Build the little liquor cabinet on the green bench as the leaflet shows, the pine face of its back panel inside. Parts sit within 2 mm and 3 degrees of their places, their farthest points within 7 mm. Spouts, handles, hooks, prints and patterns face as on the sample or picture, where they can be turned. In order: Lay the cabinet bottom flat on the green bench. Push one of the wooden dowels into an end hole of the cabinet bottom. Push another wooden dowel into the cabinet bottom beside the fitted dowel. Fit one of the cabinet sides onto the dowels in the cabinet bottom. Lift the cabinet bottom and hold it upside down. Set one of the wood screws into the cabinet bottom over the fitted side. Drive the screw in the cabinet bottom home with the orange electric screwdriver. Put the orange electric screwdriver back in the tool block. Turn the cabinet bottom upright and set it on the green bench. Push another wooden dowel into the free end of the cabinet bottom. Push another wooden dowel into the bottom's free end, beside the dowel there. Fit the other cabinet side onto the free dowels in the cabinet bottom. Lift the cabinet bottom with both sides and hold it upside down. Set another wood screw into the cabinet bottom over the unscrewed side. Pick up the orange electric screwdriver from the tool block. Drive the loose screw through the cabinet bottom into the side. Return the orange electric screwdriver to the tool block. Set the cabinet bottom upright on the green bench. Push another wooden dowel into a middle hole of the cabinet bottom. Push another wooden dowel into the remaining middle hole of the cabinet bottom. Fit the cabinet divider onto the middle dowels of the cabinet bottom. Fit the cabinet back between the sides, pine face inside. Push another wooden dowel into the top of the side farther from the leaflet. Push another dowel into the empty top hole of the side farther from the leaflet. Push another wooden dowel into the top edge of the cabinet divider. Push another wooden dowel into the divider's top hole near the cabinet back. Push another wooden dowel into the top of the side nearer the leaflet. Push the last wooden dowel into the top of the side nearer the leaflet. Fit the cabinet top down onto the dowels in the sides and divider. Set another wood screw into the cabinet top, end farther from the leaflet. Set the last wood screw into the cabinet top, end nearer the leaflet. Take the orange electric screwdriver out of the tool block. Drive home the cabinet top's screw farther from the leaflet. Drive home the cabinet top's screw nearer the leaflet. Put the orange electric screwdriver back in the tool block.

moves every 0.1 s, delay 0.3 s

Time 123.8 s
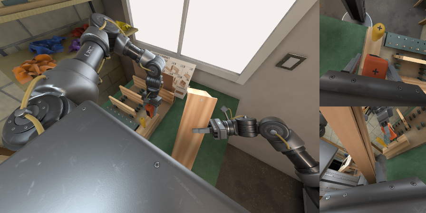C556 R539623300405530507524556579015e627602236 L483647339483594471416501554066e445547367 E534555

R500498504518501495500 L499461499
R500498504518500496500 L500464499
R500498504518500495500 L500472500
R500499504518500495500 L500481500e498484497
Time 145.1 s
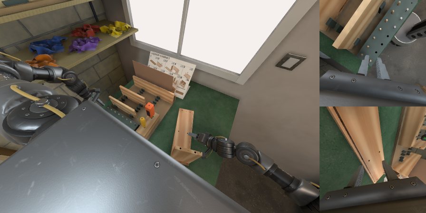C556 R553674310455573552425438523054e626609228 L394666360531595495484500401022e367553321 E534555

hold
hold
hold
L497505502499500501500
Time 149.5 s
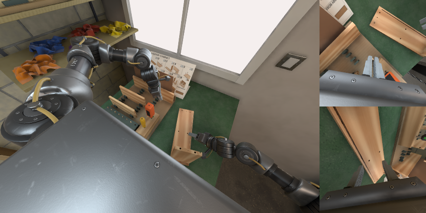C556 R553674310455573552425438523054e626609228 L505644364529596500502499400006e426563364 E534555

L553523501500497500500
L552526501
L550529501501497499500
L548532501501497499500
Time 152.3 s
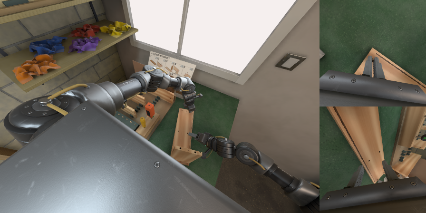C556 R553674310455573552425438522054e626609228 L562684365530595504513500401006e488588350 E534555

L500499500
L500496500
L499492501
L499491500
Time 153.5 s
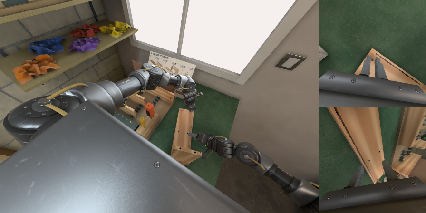C556 R553674310455573552425438523054e626609228 L562680365530595504513500401013e487586351 E534555

L498504499
L498507500
L499510501
L500512501
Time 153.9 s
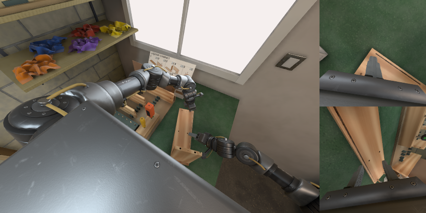C556 R553674310455573552425438523054e626609228 L562681364530595504513500401000e487586351 E534555

L501516501
L501515502
L500506501
L498494501500500502536
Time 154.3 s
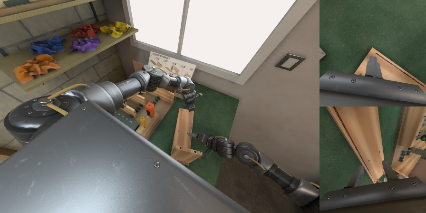C556 R553674310455573552425438522054e626610229 L563683365531595504513500401000e488588351 E534555

L490477501500502505500
L481459502502505508500e493466517
L468454503502507512500
L460457505502509513500
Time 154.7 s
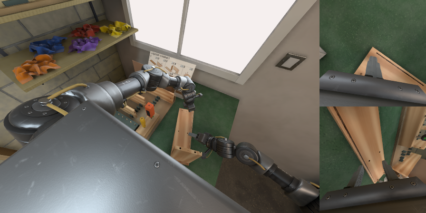C556 R553674310455573552425438523054e625609227 L561681364529596504513500401000e487587350 E534555

L455462508501510513500
L452468509500510511500
L449472510500510509500
L447475509500510508500
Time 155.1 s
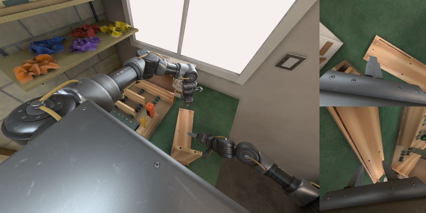C556 R553673310455573552425438522054e626609229 L549664367515599505502504400006e483574358 E534555

L446478509500510506500e462473512
L445481509500510505500e459470510
L445486509500510504500e457477508
L444489510500510504500e457485506
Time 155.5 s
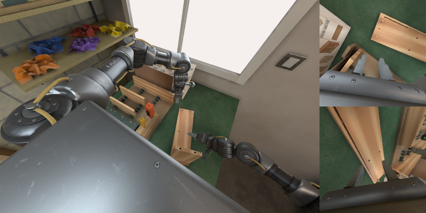C556 R553674310455573552425438522054e626609228 L528653370504600504488504401036e471564363 E534555

L444493511501510505500
L444493512502510505500
L444498510502510506500e463485499
L443500510503510507500e468483497
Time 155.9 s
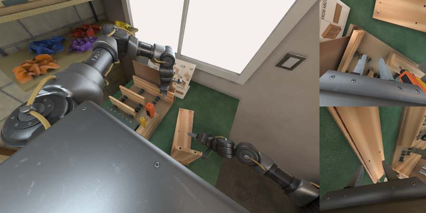C556 R553674310455573552425438523054e626610228 L505647374499600504474504404036e453554367 E534555

L443502511504510509500
L443505511504509511500
L446508511504508513500
L451511510504508514500
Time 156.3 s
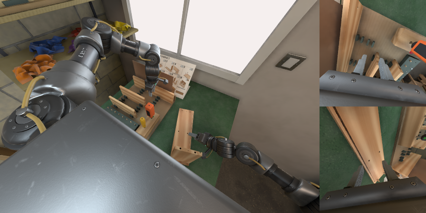C556 R553674310455573552425438522054e626609228 L482646379491599509460505409036e438549367 E534555

L463510508503506512500
L477506505503504508500
L489503502
hold
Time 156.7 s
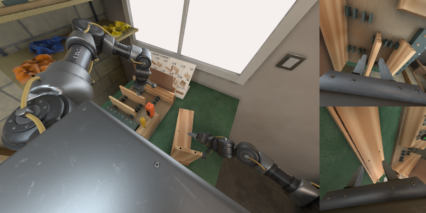C556 R553674310455573552425438523054e626609228 L461650383476596516448501414036e429549365 E534555

hold
hold
R498497506502500497540 L500508501
R495494513505499494540 L500517501499499501500
R490492522509498490540 L500525501
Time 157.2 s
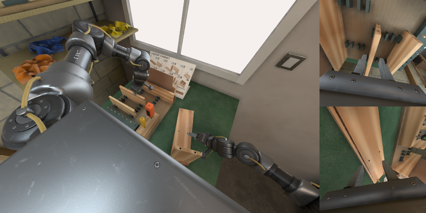C556 R553674310455573552425438522054e626609228 L456651384471594519446501416036e428551365 E534555

R488493529511497487540 L500528501e508516501
R486493532512497485529 L500530500e509514501
R487494533512497484500 L500529500e508517500
R488495531512498484500 L500526500e505517499
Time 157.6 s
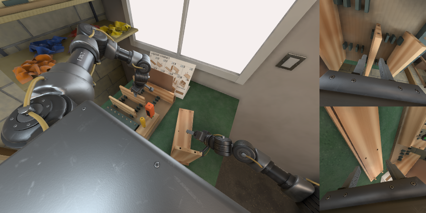C556 R551672315460573556420443517081e623610232 L456657384470594518447499415036e430555366 E534555

R489494530512498484500 L500520500500500499464e504513499
R490495528511498484500 L500511500
R491494528511498484500 L501504499
R492493526510498484500
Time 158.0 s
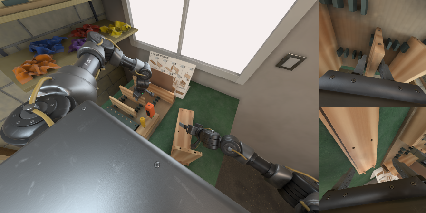C556 R546670328473570567409460505110e616612241 L456669384470594518447499415036e434562365 E534555

R492494523510499485500
R494495518508499489500
R496497511505500493500
R499498505503500496500
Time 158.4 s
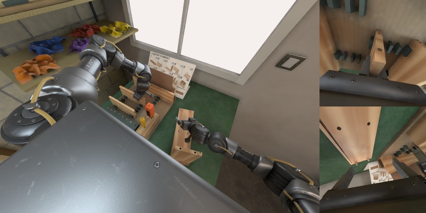C556 R542667339486564576402481498110e608613250 L457672384471594518447500415015e435563365 E534555

L500499500
R500500500 L500495500
L500490500
L500487500
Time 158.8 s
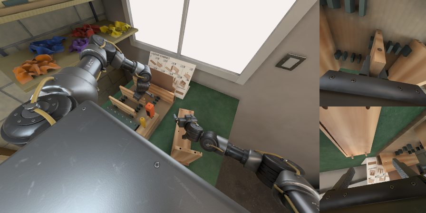C556 R540666345493559581400494496110e603612256 L457672384471594518447500415015e435563365 E534555

L499487500
L500487499
L500487499
L500486500
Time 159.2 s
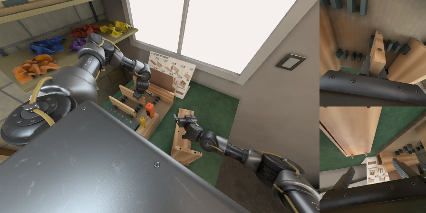C556 R540666345493558581400494496110e603612256 L457669384471594517447500415015e433562365 E534555

L500484500
L500476500501500501500
L501467500
L504460499500500499500
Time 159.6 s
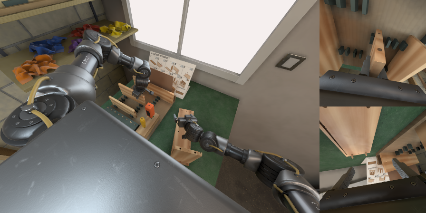C556 R540666345493558581400494496110e603612256 L456664384471594517447500415015e432559365 E534555

L509456498498499496500e487472497
L518459496497498490500e482474495
L527465495496498485500e481481494
L533469494495498483500e481486494
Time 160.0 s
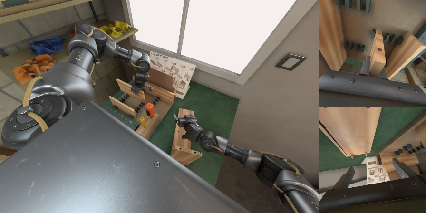C556 R540666345493558581400494496110e603612256 L457652384472594518447500415015e429552365 E534555

L536472493494497482500e484489494
L540475492494497482500
L542478492494497482500
L543481492494497482500
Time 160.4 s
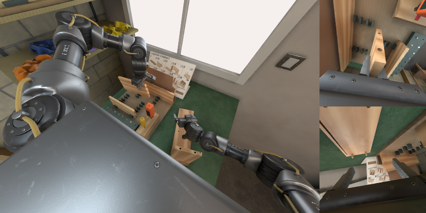C556 R540666345493558581400494496110e603612256 L467637383490599512450505414015e421543363 E534555

L544483492494497482500
L545486492494497482500
L546489492493497482500
L546492491493497483500e502509503
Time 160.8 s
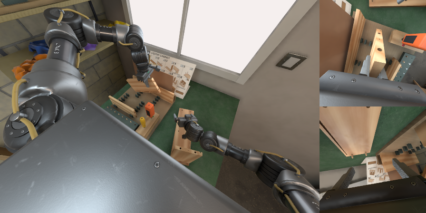C556 R540665345493558581400494496110e603611256 L484627379516599503456509411015e417541361 E534555

L547494491493498483500e504511504
L547496491493498482500e506514503
L547499491492497482500e507521504
L546501491492497482500e509523504
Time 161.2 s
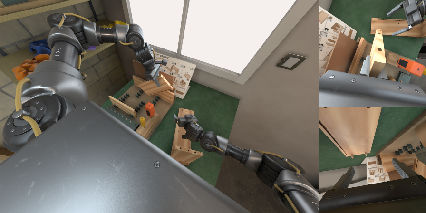C556 R540666345493558581400494496110e603612256 L502623376540592494462511408015e417545362 E534555

L546503492492498482500e512523503
L545506492492498482500
L544509492492498483500
L542514491491498483500
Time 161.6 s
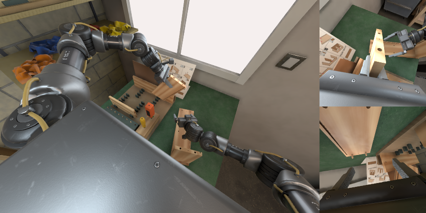C556 R540666345493558581400494496110e603612256 L521622372561578487468509406015e421552363 E534555

L541515492491498483500
L537519493492498483500
L531519494493498485500
L523517495494499488500
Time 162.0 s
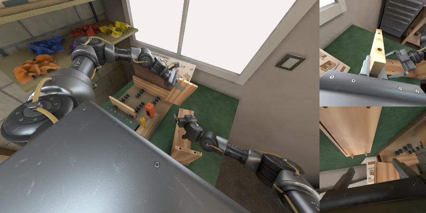C556 R540666345493558581400494496110e603612256 L539626369579559480472505404015e427564364 E534555

L515511497496499492500
L507507498498499496500
hold
L500500499
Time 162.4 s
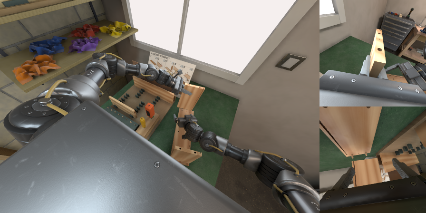C556 R540666345493558581400494496110e603612256 L552633367589538476474501403015e435580362 E534555

hold
hold
L501502499500501499500
L501506498499501498500
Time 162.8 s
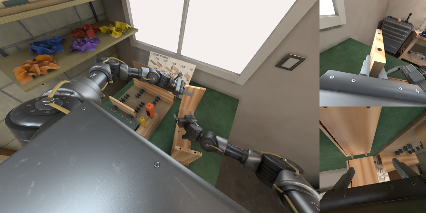C556 R540666345493558581400494496110e603612256 L554635366591535476475500403015e436583361 E534555

L500507499
L500506500
L500505500
L499507499
L499507499
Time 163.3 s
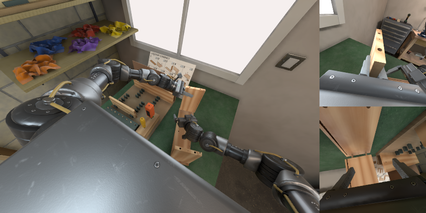C556 R540666345493558581400494496110e603612256 L554637366591533475474499404015e437585360 E534555

hold
hold
L499503500
L499499500
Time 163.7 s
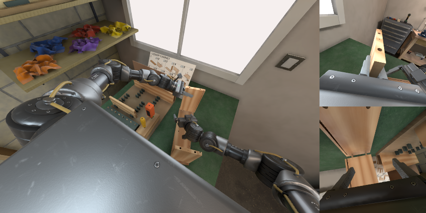C556 R540666345493558581400494496110e603612256 L555637367591533475474500403015e438585361 E534555

L499498500
L499499500
L499501499
L500503499
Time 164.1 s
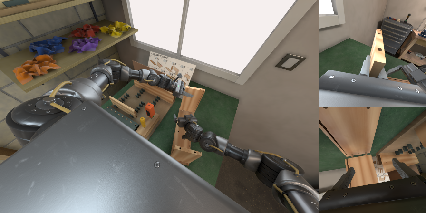C556 R540666345493558581400494496110e603612256 L554637366591533475474500403015e437585360 E534555

L500504499e502500501
L500504500
L500503500
hold
